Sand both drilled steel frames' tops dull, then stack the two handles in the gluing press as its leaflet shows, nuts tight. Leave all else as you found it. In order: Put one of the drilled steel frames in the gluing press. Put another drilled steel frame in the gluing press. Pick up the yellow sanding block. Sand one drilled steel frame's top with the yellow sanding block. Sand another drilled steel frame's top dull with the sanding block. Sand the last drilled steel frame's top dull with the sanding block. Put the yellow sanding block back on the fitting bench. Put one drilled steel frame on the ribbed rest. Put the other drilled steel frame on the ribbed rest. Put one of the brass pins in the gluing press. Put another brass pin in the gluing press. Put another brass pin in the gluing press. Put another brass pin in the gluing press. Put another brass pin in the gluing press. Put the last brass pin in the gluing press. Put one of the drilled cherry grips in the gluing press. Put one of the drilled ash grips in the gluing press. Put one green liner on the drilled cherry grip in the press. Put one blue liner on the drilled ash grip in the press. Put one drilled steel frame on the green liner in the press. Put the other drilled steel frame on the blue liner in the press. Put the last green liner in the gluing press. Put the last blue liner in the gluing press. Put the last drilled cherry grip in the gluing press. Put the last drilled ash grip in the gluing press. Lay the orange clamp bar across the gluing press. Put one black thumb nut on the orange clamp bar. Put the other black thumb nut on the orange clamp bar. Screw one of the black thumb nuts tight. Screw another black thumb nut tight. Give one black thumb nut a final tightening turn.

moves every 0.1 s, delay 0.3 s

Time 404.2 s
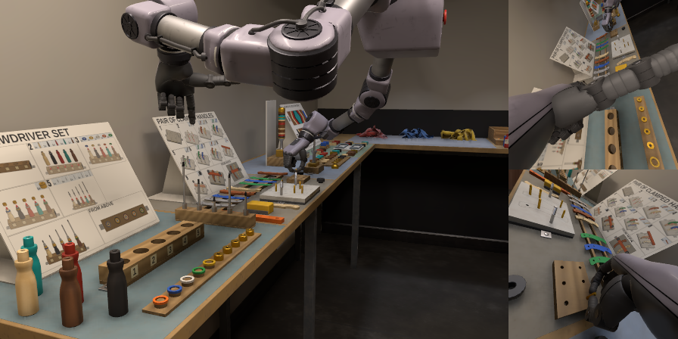C510 R537577678500600500412500453000t515536609i521552610m505544574r489540566l473538559e601499636 L465516475503598483516483403076t622499532i530357597m505460564r489462559l473464555e518487408

Rt501506498i499494497m500500497r500500497
R500497501m500500497r500500497l500500498
R500484501m500500497l500500498
R501469500m500500497r500500497l500500498
R502457495m500500497l500501498
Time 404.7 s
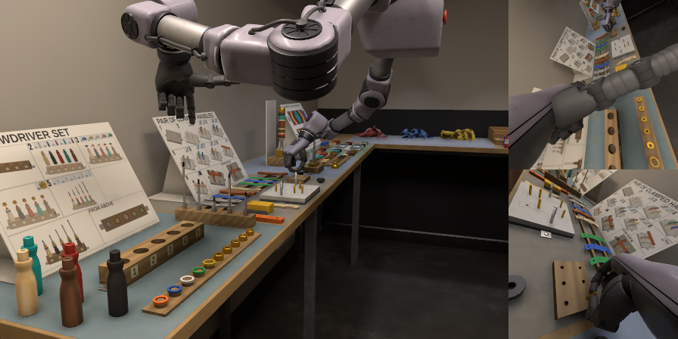C510 R537577678500600500412500453000t515537608i521552609m505544570r489540563l473538556e601499636 L465516475503598483516483403076t622499532i530357597m505460564r489462559l473464555e518487408

R501455486500499500500m500500497r500501497l500501498
R501466470499495500500
R502482455499491500500m500501497r500501498l500501498
R502494445499489500500
R502499445499490501500
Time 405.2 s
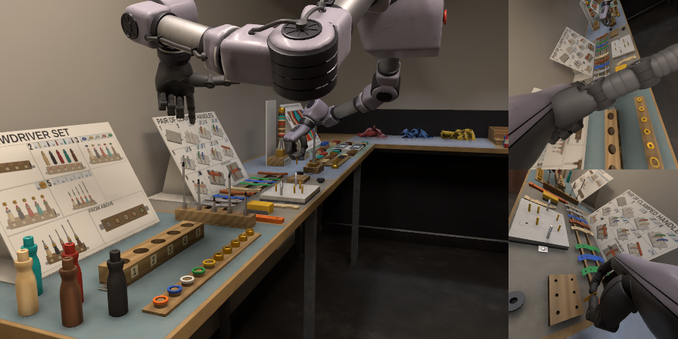C510 R537562676500600501412501453000t515537608i521552609m505544566r489540558l473539553e613492640 L465516475503599483516483403076t622499532i530357597m505460564r489462559l473464555e518487408

R502500445499490501500r500502499l500501499
R503500445499490500500
R502500446499490500500
R502501445499490500500
R502501445499490500500
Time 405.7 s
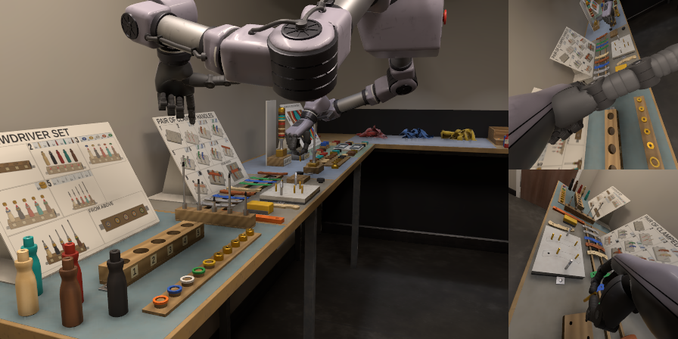C510 R539557650500600501421501438000t515537608i521552609m505545563r488542556l472540551e626488639 L465516475503598483516483403076t622499532i530357597m505460564r489462559l473464555e518487408

R502501447499490500500
R502507456499492500500
R501515469499494500500
R500522483
R500525493
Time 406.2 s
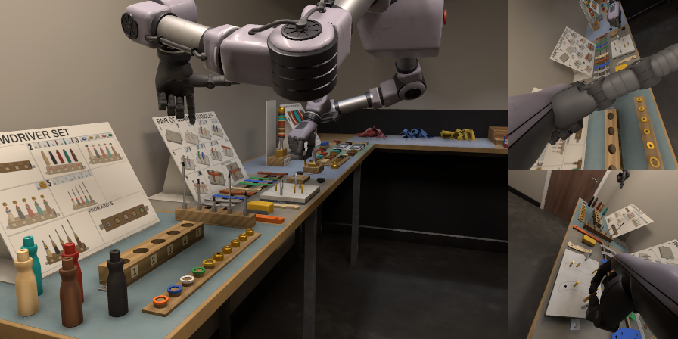C510 R540557622500600501433500426000t515537608i521552609m505545563r488543556l472540551e630493633 L465516475503598483516483403076t622499532i530357597m505460564r489462559l473464555e518487408

R500525499
R500523500
R500515500
hold
hold
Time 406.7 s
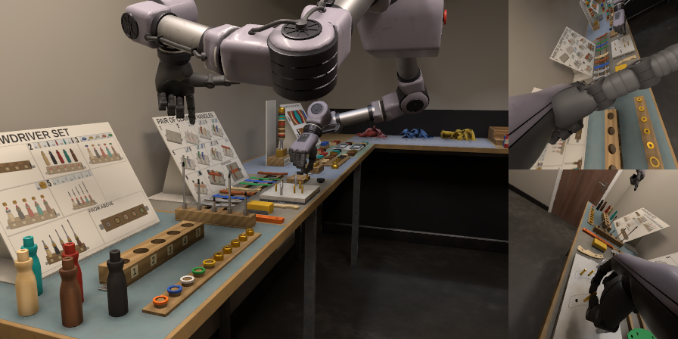C510 R541568613500600500437500422000t515537608i521552609m505545563r488543556l472540551e629503622 L465516475503598483516483403076t622499532i530357597m505460564r489462559l473464555e518487408

hold
R501502496
R501505493
R501506494
R500505497
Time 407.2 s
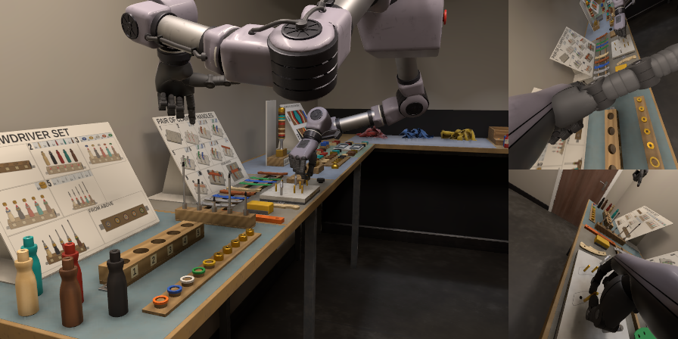C510 R541571613500600500437500422000t515537608i521552609m505545563r488543556l472540551e628505620 L465516475503598483516483403076t622499532i530357597m505460564r489462559l473464555e518487408

R499504500
R499504499
hold
R500501500
hold
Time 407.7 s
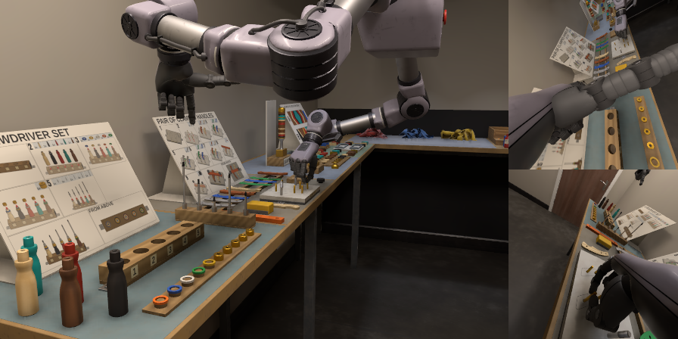C510 R541574611500600500437500422000t515537608i521552609m505545563r488543556l472540551e628507617 L465516475503598483516483403076t622499532i530357597m505460564r489462559l473464555e518487408

hold
R500503501
R501505501
R501504501
hold
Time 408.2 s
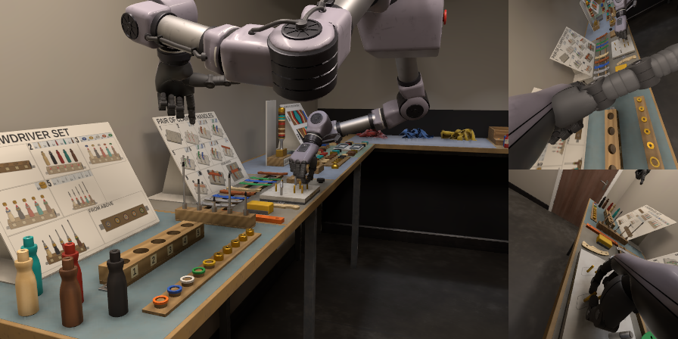C510 R541575611500600500437500422000t515537608i521552609m505545563r488543556l472540551e628508617 L465516475503598483516483403076t622499532i530357597m505460564r489462559l473464555e518487408

hold
hold
Rt501503499i500496498
Rt500500499i500499500
R500501500t500499500i500501500
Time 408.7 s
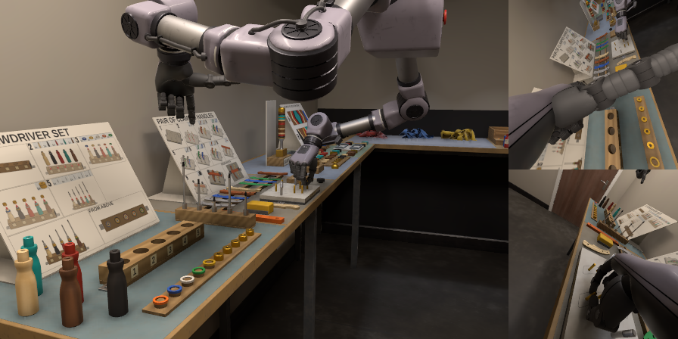C510 R541576611500600500437500422000t515537608i521552609m505545563r488543556l472540551e628508616 L465516475503598483516483403076t622499532i530357597m505460564r489462559l473464555e518487408

hold
Rt500499500i500502500
hold
Rt500495500i500506499m500500501
Rt501492501i501510500m500499505r500498505l500499504
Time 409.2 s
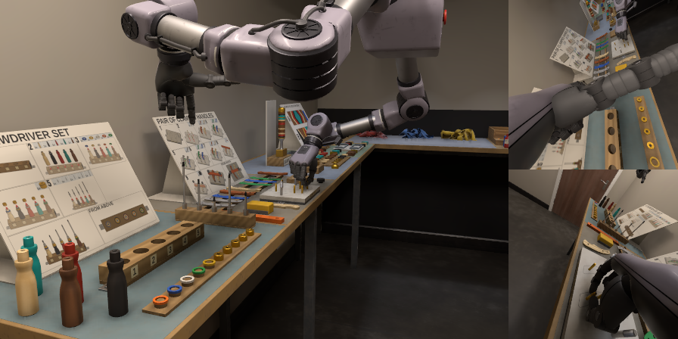C510 R541576611500600500437500422000t515535608i521553610m505545563r488543556l472540551e628508616 L465516475503598483516483403076t622499532i530357597m505460564r489462559l473464555e518487408

Rt501489501i501512500m500498507r500499505
Rt501491500i501510500m500498508r500499505l500499504
Rt500496500m500500506r500499505l500499504
Rm500501504r500499505l500499504
R500491500r500499504l500499504
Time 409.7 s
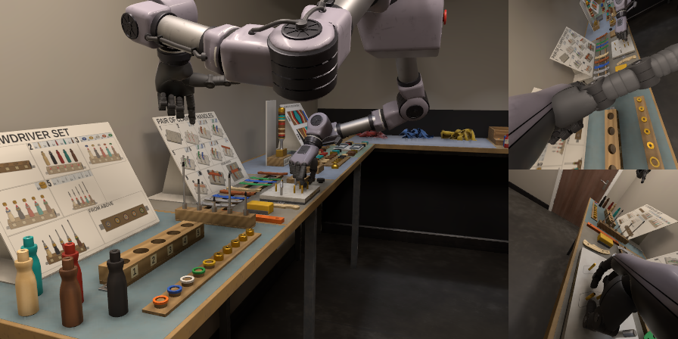C510 R541576611500600500437500422013t515526609i523565610m505543568r488542560l472539554e628508616 L465516475503598483516483403076t622499532i530357597m505460564r489462559l473464555e518487408

R500476500l500499502
R491467499m500500501
R475469497500499500500
R459478493500498500500
R451489492500498500500
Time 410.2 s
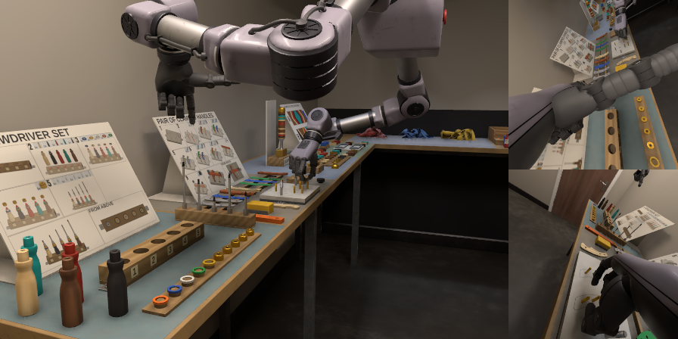C510 R541570611500600500437500422018t515523609i523569609m505544573r489540566l473538559e629506619 L465516475503599483516483403076t622499532i530357597m505460564r489462559l473464555e518487408

R447497491500498500500
R446499491500498500500
R446499491500497500500
R446500492
R446500491500498500500
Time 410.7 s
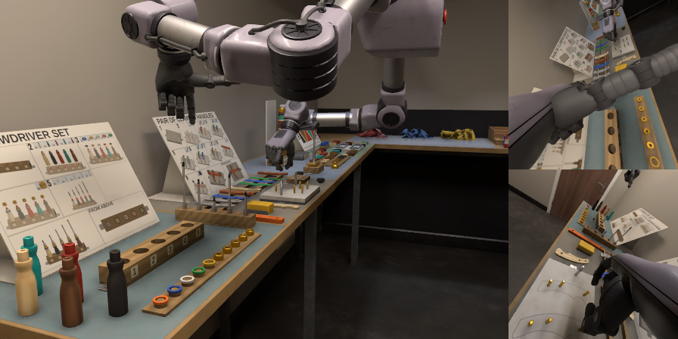C510 R519563607500600500440500420018t515523609i523569609m505544574r489540566l473538559e610514615 L465516475503598483516483403076t622499532i530357597m505460564r489462559l473464555e518487408

R446500491500498500500
R453505492501498500500
R465515495501498501500
R481523497
R493527499
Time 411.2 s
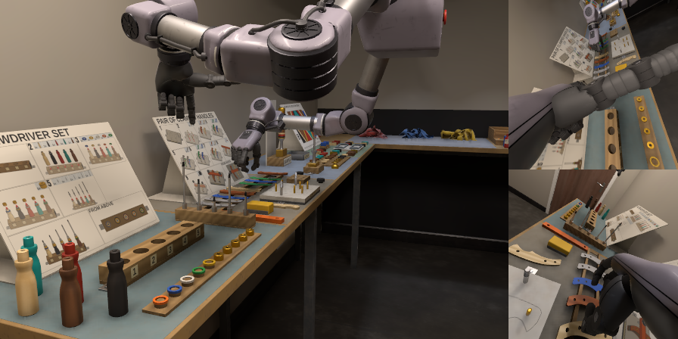C510 R491563602501600499443500418018t515523609i523569609m505544574r489540566l473538559e580519605 L465516475503598483516483403076t622499532i530357597m505460564r489462559l473464555e518487408

R499522500
R501512500
hold
hold
hold
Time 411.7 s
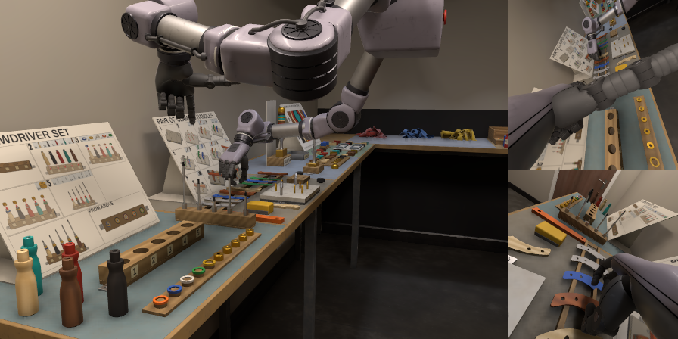C510 R484573601500600500444500417018t515523609i523569609m505544574r489540566l473538559e569518601 L465516475503598483516483403076t622499532i530357597m505460564r489462559l473464555e518487408

R502509501
R502517501
R502518501
R500513500
R500507500
hold
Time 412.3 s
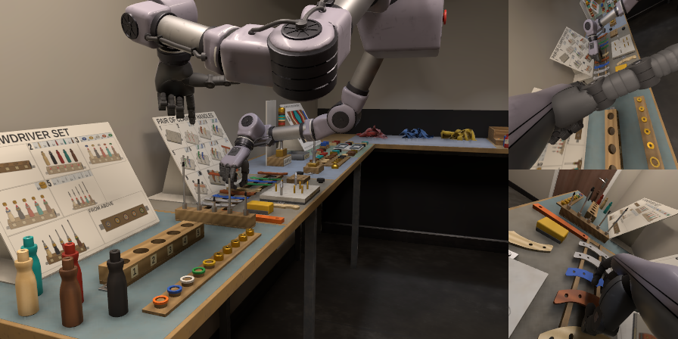C510 R484577601500600500444500417018t515523609i523569609m505544574r489540566l473538559e569518601 L465516475503598483516483403076t622499532i530357597m505460564r489462559l473464555e518487408

hold
Rt500502500i500499501
Rt500505500i499496501
Ri499495500
Ri499494500
Ri499494500
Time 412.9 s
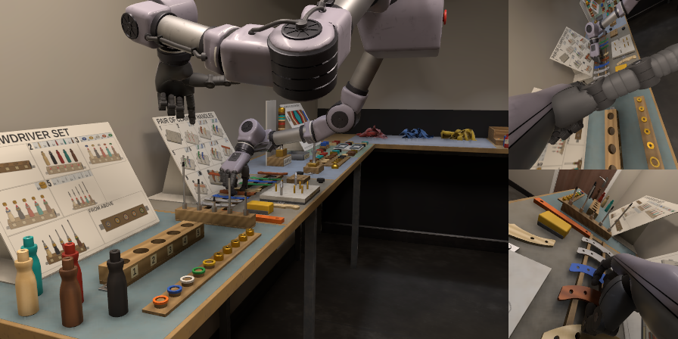C510 R484581601500600500444500417017t515524609i523569609m505544574r489540566l473538559e568518601 L465516475503598483516483403076t622499532i530357597m505460564r489462559l473464555e518487408

Rt500501500i499495500
Rt500498499i500499499
Rt501502498i500497497m500500499r500500499l500500499
Rt501503498m500500497r500500497l500500498
Rt501504499i500496499l500500497
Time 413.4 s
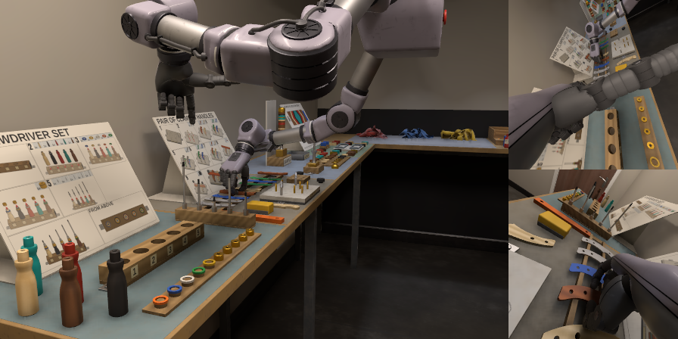C510 R484581601500600500444500417010t515528609i522561610m505544574r489540566l473538559e568518601 L465516475503598483516483403076t622499532i530357597m505460564r489462559l473464555e518487408

R500498500t500504499m500500497r500500497
R500485500t500505499i499494498m500500497r500500497l500500498
R502471500t500506498i499493497m500500497l500501498
R508460500t501507498i499492497m500500497r500501497
R518458498t501508497i499492496m500500497l500501498
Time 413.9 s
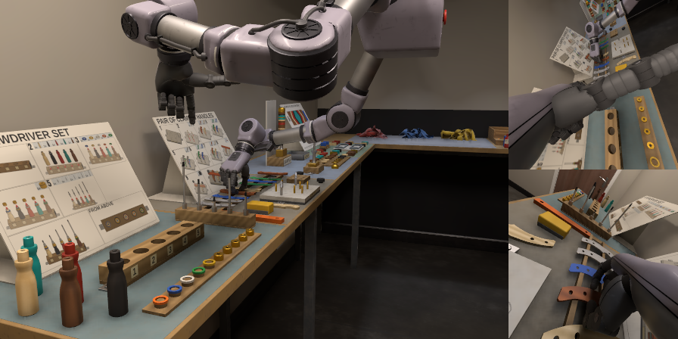C510 R484580601500600500444500417009t515528608i522560610m505544571r489540562l473538556e569518601 L465516475503598483516483403076t622499532i530357597m505460564r489462559l473464555e518487408

R533470496
R545486495t501510497i499491495m500500497r500501498l500501498
R554497494499501499500
R554500494
R554501494t502510496m500501498r500501498l500501498
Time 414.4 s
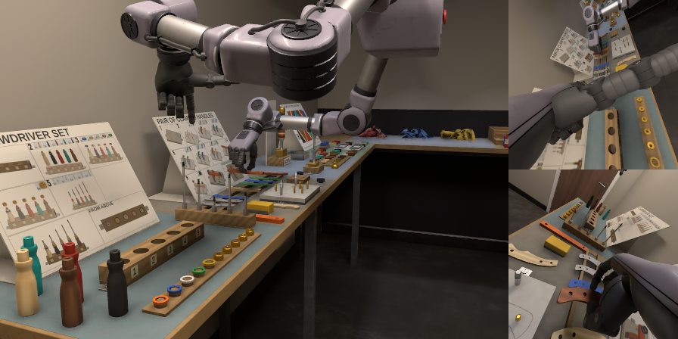C510 R494562600499600501444500417009t515528609i522560610m505544566r488541559l473539554e578519603 L464516475503599483516483403076t622499532i530357597m505460564r489462559l473464555e518487408

R551502494
R541507495
R528514497
R513520498500501500500
R505522500
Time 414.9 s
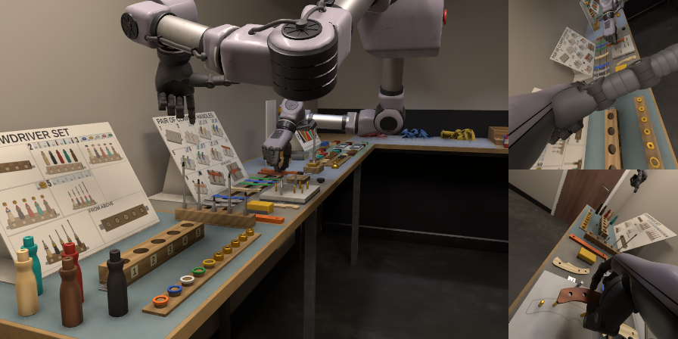C510 R521562598500600500443500418010t515528609i522560610m505545563r488543556l472540551e607519607 L465516475503599483516483403076t622499532i530357597m505460564r489462559l473464555e518487408

R501515500
R500506500
hold
hold
R499502500
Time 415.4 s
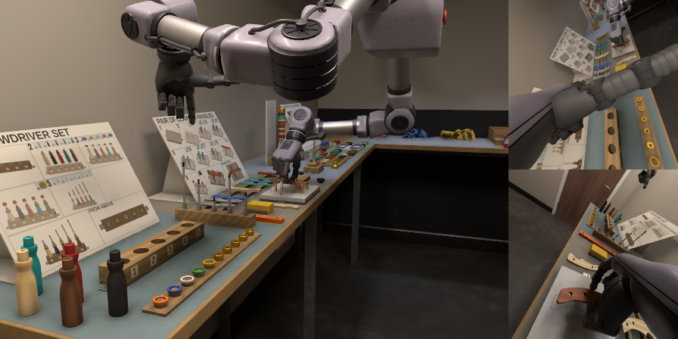C510 R526571597500600500443500418010t515528609i522560610m505545563r488543556l472540551e614518606 L465516475503598483516483403076t622499532i530357597m505460564r489462559l473464555e518487408

R499505500
R500507500500501500500
R500506500
R501504500
hold
hold
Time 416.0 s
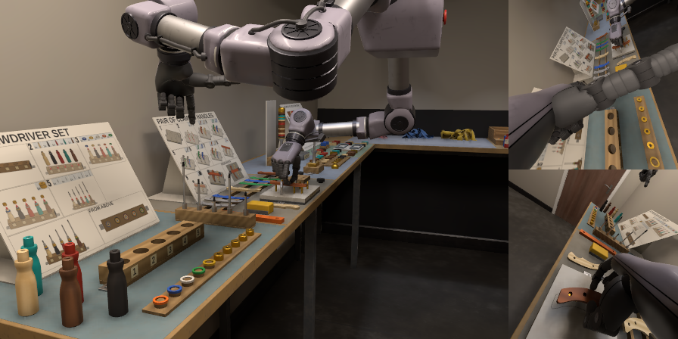C510 R526572597500600500442500418010t515528609i522560610m505545563r488543556l472540551e614518605 L465516475503598483516483403076t622499532i530357597m505460564r489462559l473464555e518487408

hold
hold
R500505500
R500509500
R499511500
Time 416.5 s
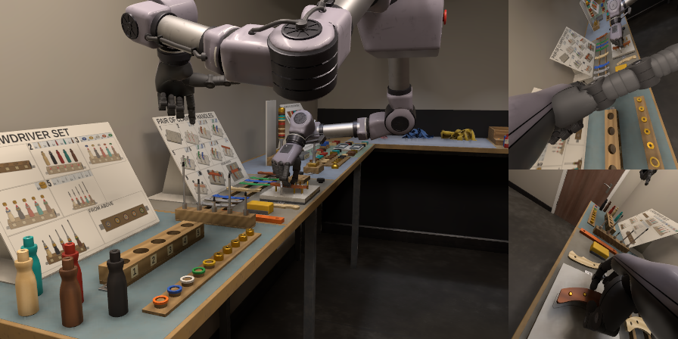C510 R526573597500600500442500419010t515528609i522560610m505545563r488543556l472540551e614519604 L465516475503599483516483403076t622499532i530357597m505460564r489462559l473464555e518487408

R499510500
R500506500
hold
hold
hold
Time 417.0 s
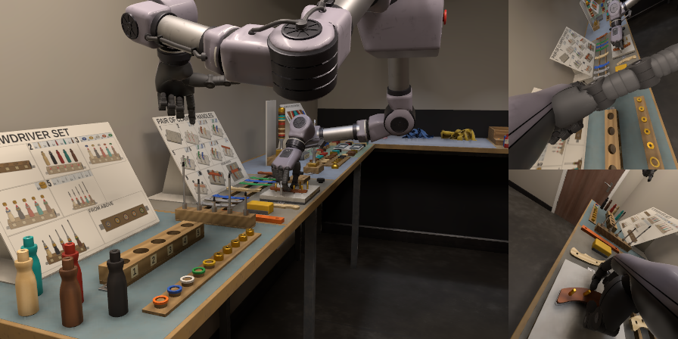C510 R526577597500600500442500419010t515528609i522560610m505545563r488543556l472540551e613519603 L465516475503598483516483403076t622499532i530357597m505460564r489462559l473464555e518487408

Rt502507497i500493496
Rt501503499i500497499
Rt500499500i500501500
hold
Rt500498500i500502500
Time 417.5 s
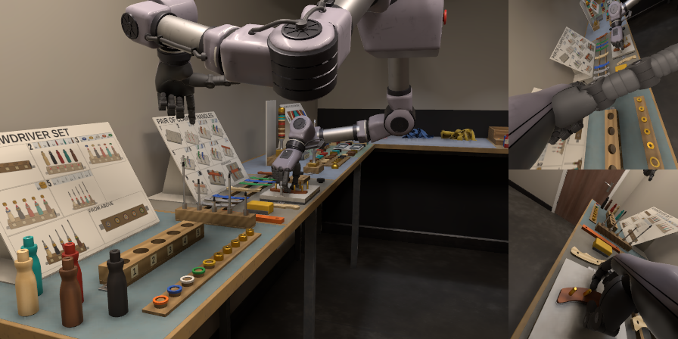C510 R526578597500600500442500419010t515528609i522560610m505545563r488543556l472540551e613519603 L465516475503599483516483403076t622499532i530357597m505460564r489462559l473464555e518487408

Rt500497500i500505500m500499503r500499503l500499502
Rt501495500i501508500m500499507r500499505l500499504
Rm500498507r500499505l500499504
Rt500499500m500500506r500499506l500499505
Rm500500505r500499505l500499504
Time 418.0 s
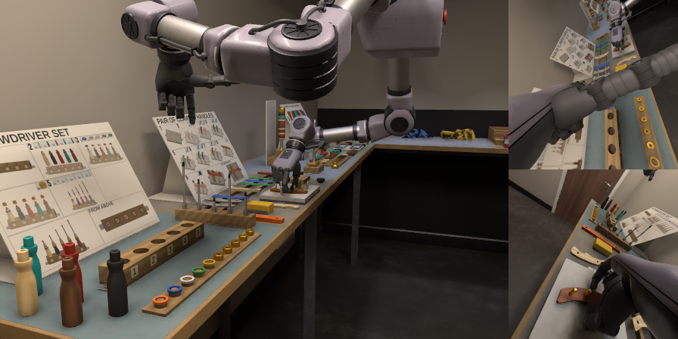C510 R526578597500600500442500419012t515526609i522562610m505544563r488543556l472540551e613519603 L465516475503598483516483403076t622499532i530357597m505460564r489462559l473464555e518487408

R500498500r500499504l500499504
R500486500r500499502
R498472500m500501502
R490463504
R479464509
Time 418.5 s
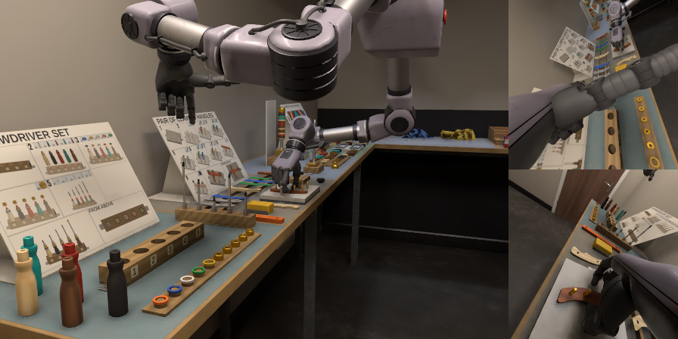C510 R526578597500600500442500419018t515523609i523569610m505543573r489541565l473538558e613519603 L465516475503599483516483403076t622499532i530357597m505460564r489462559l473464555e518487408

R466476516499499500500
R457490520
R454498520500499500500m500500499
R453500520
R453500521501499500500
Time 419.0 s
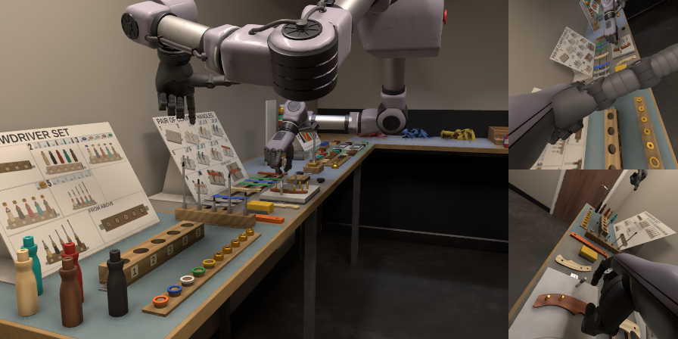C510 R518563601500600500442500418018t515523609i523569610m505544575r489540566l473538559e606518609 L465516475503598483516483403076t622499532i530357597m505460564r489462559l473464555e518487408

R455503521
R465511516
R479521509500500500500
R492527504
R497525501
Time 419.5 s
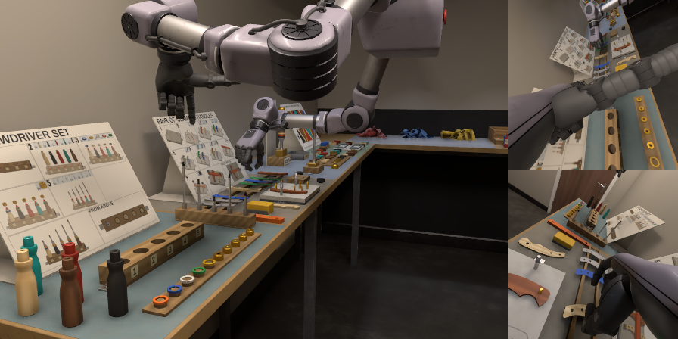C510 R494563611500600500444500417018t515523609i523569610m505544574r489540566l473538559e579517610 L464516475503598483516483403076t622499532i530357597m505460564r489462559l473464555e518487408

R501515500
R501506500
hold
hold
R501509501
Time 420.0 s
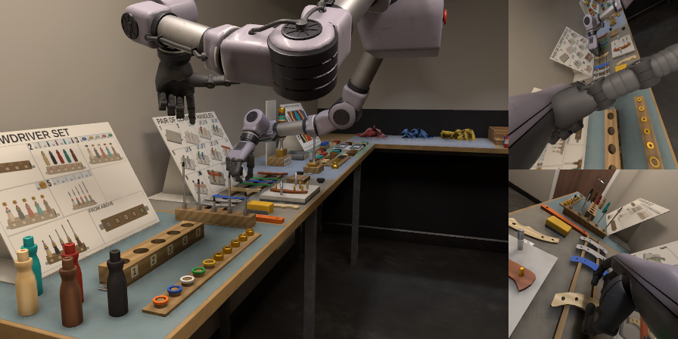C510 R488573613501600499444500417018t515523609i523569610m505544574r489540566l473538559e572515609 L465516475503598483516483403076t622499532i530357597m505460564r489462559l473464555e518487408

R502517501500499500500
R501518500
R500513500
R500507500
hold
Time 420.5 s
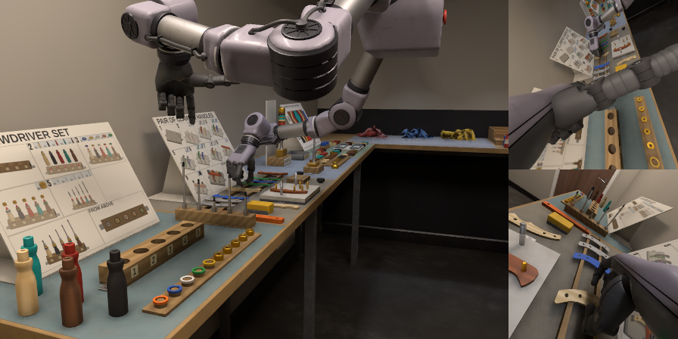C510 R489577614500600500444500417018t515523609i523569610m505544574r489540566l473538559e571515609 L465516475503598483516483403076t622499532i530357597m505460564r489462559l473464555e518487408

hold
R500500500
Rt500502499i500498499
Rt500505499i499494499
Rt500505500
Ri499495500
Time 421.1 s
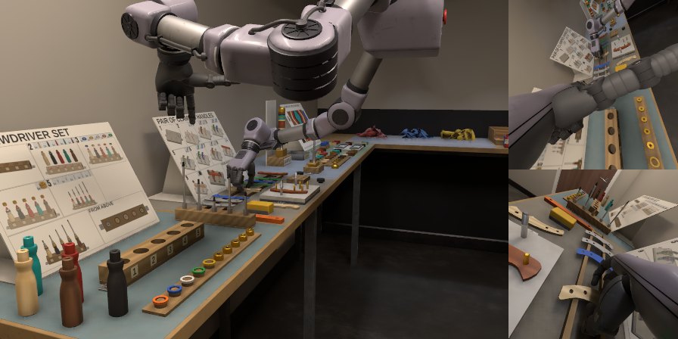C510 R489581614500600500445500417018t515523609i523569610m505544574r489540566l473538559e570515608 L465516475503598483516483403076t622499532i530357597m505460564r489462559l473464555e518487408

Ri499495500
Rt500501500
Rt500499499i500499499
Rt501502498i500497498m500500498r500500499l500500499
Ri500498498m500500497r500500497l500500498
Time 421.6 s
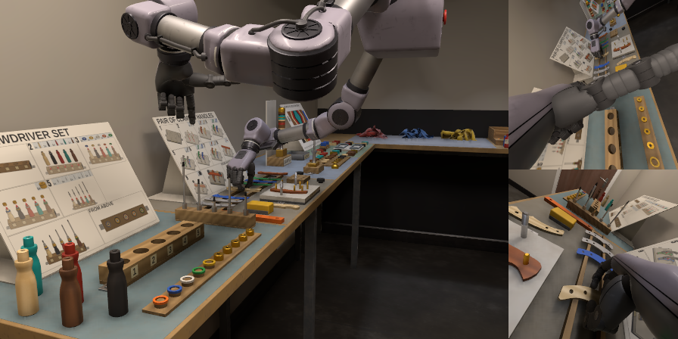C510 R489580614500600500445500417010t515528609i522562610m505544574r489540566l473538559e570515608 L465516475503598483516483403076t622499532i530357597m505460564r489462559l473464555e518487408

Rt501505499i500496499m500500497
R500498500m500500497r500500497l500500498
R500485500t501505499i500495498m500500497r500501497l500500498
R501470500t501506498i500493497m500500497l500500498
R508460500t501507498m500500497r500501498l500500498
R518458500t501508497i500492496m500500497r500501498l500500498
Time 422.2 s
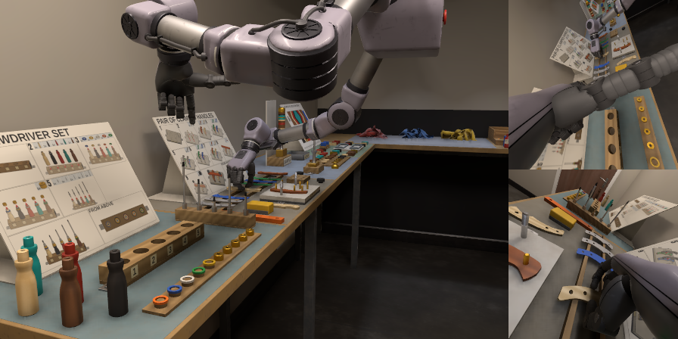C510 R489580614500600500445500417009t515528608i522561610m505544570r489540563l473538557e571515608 L465516475503598483516483403076t622499532i530357597m505460564r489462559l473464555e518487408

R535470499
R547485498500501500500t501510497i499491496m500500497r500501497l500501498
R555497497
R556500498
R554501498499501499500i499490495m500501499r500501499l500501498
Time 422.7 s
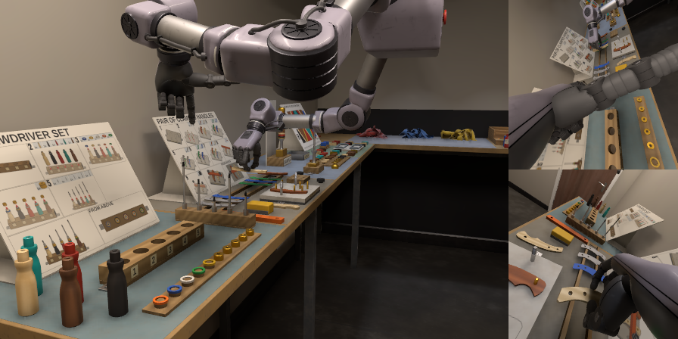C510 R496563614500600500445500417009t515528608i522561610m505544566r488542559l473538554e581516612 L464516475503599483516483403076t622499532i530357597m505460564r489462559l473464555e518487408

R553502498
R543507498
R530514499
R515520499
R506522500
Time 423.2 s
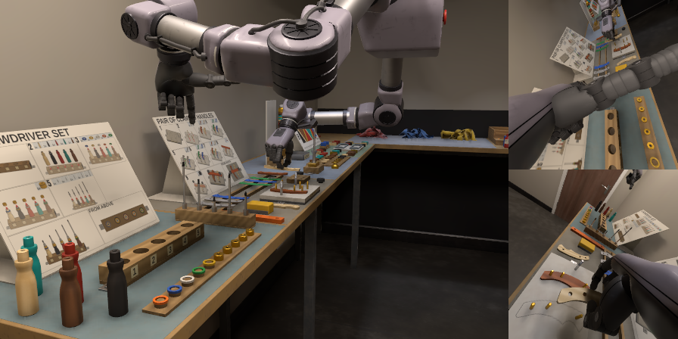C510 R524562613500600500443500418009t515528609i522560610m505545563r488543556l472540551e611512619 L465516475503599483516483403076t622499532i530357597m505460564r489462559l473464555e518487408

R500515500
R499506500
hold
hold
R500501500500501500500
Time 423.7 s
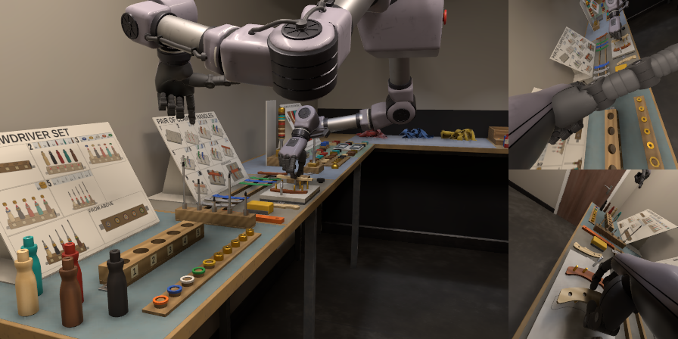C510 R532570612500600500443500418009t515528609i522560610m505545563r488543556l472540551e618511617 L465516475503598483516483403076t622499532i530357597m505460564r489462559l473464555e518487408

R500503500499502499500
R500504500499502499500
R499504500
R500505500
R500505500
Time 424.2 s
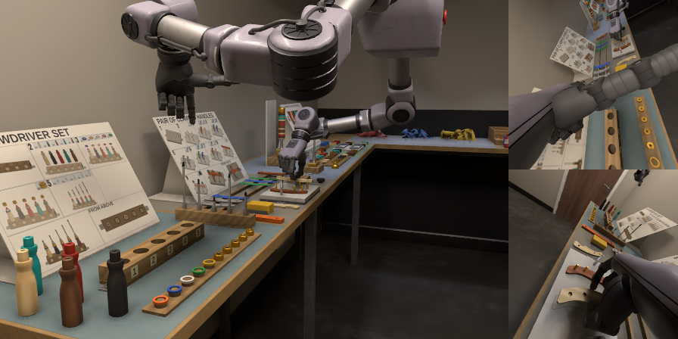C510 R532572612501600499442500419009t515528609i522560610m505545563r488543556l472540551e618511617 L465516475503598483516483403076t622499532i530357597m505460564r489462559l473464555e518487408

hold
hold
hold
R500504500
R500509500
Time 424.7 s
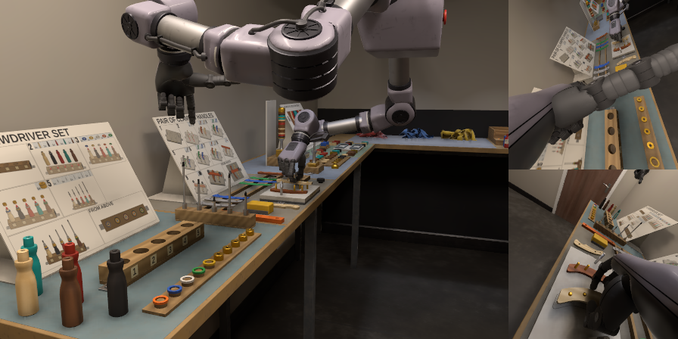C510 R532573612501600499441500419009t515528609i522560610m505545563r488543556l472540551e617512616 L465516475503598483516483403076t622499532i530357597m505460564r489462559l473464555e518487408

R500512500
R500510500
R500506500
hold
hold
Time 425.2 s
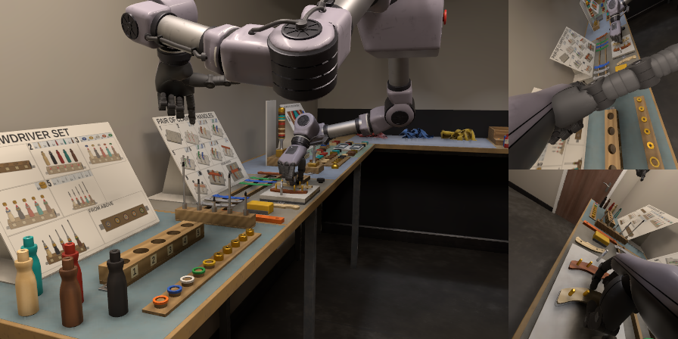C510 R532577613501600499441500419009t515528609i522560610m505545563r488543556l472540551e617513615 L465516475503598483516483403076t622499532i530357597m505460564r489462559l473464555e518487408

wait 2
Rt501505498i499495497
Rt501500500i500499500
Rt500499500i500501500
hold
Rt500498500i500502500
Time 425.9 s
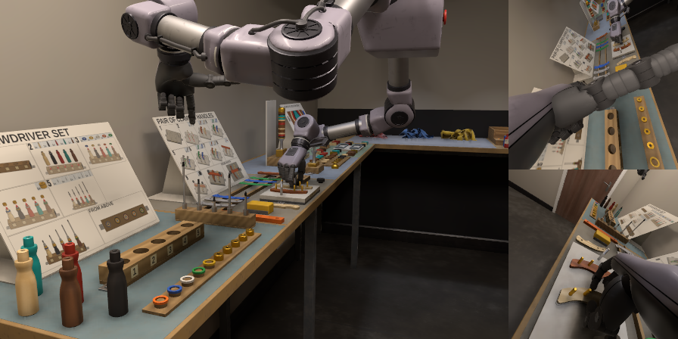C510 R532578613501600499441500419009t514528609i522560610m505545563r488543556l472540551e616514614 L465516475503599483516483403076t622499532i530357597m505460564r489462559l473464555e518487408

Rt500497500i500504500m500499502r500499502l500499502
Rt501495500i501507500m500499505r500498505l500499504
Rt501496499i501507499m500500506r500497507l500499504
Rt500498499m500500506r500498506l500499505
Rt500501500m500500506r500499505l500499504
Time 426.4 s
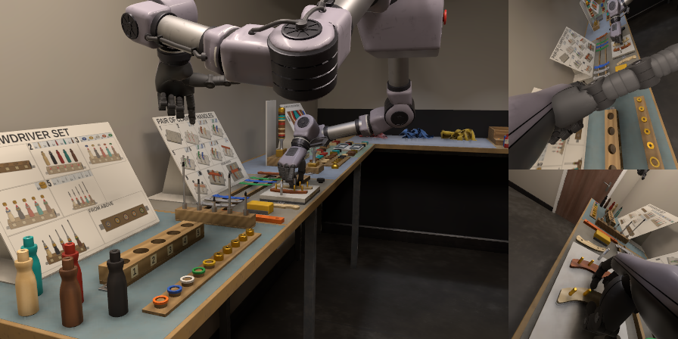C510 R532578613501600499441500419013t515526609i522564610m505544564r488543557l472539552e616514614 L465516475503599483516483403076t622499532i530357597m505460564r489462559l473464555e518487408

R500492500t500501500m500499505l500499504
R500477500
R495466505
R486463512
R474471520
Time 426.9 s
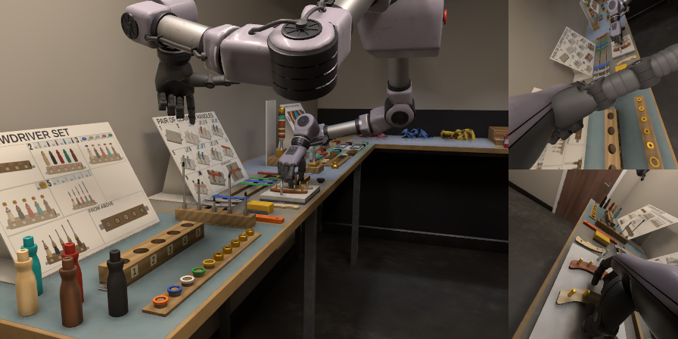C510 R532576612501600499441500419018t515524609i523570609m505544574r489540566l473538559e617513614 L465516475503598483516483403076t622499532i530357597m505460564r489462559l473464555e518487408

R464485528500499501500
R459496533
R458500534
R459500534501499500500
R458502534
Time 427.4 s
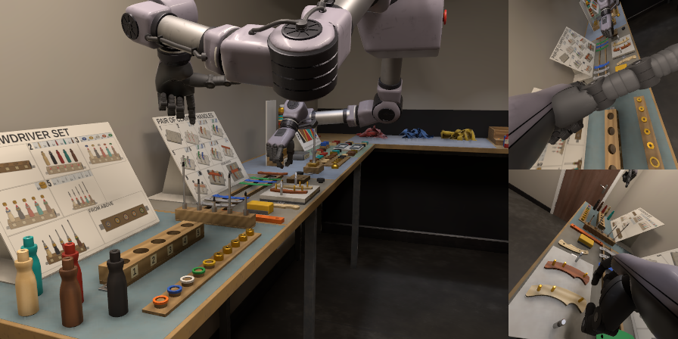C510 R520563622500600499442499419018t515524608i523570609m505543574r489540566l473537560e609511622 L465516475503598483516483403076t622499532i530357597m505460564r489462559l473464555e518487408

R466508527
R479519517
R490528509
R496530503
R499522501
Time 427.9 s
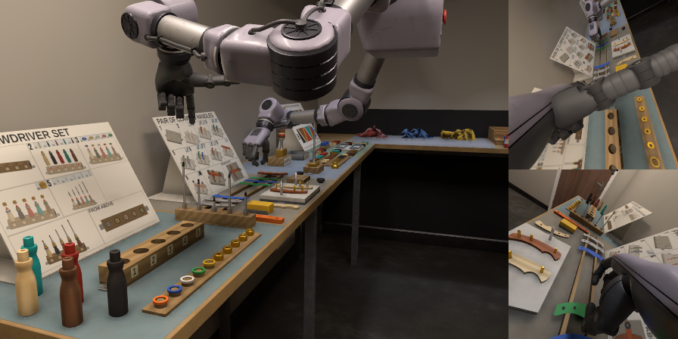C510 R500565637501600499443499418018t515524608i523570609m505543574r489540566l473537560e582509624 L464516475503598483516483403076t622499532i530357597m505460564r489462559l473464555e518487408

R500511500
hold
hold
hold
R500509499500499500500
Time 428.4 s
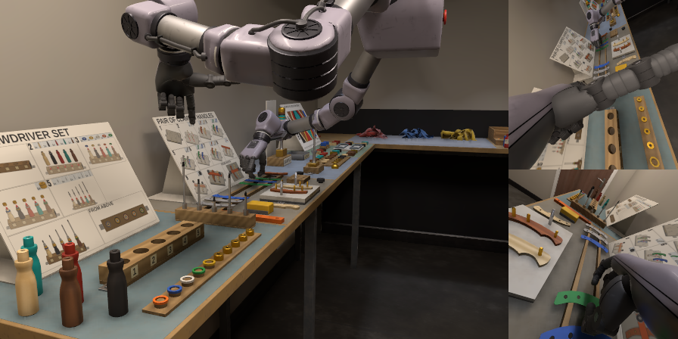C510 R499575639500600500443500418018t515524608i523570609m505543574r489540566l473537560e574508623 L465516475503598483516483403076t622499532i530357597m505460564r489462559l473464555e518487408

R499517499500498500500
R499517498
R499513499
R500508500
hold
hold
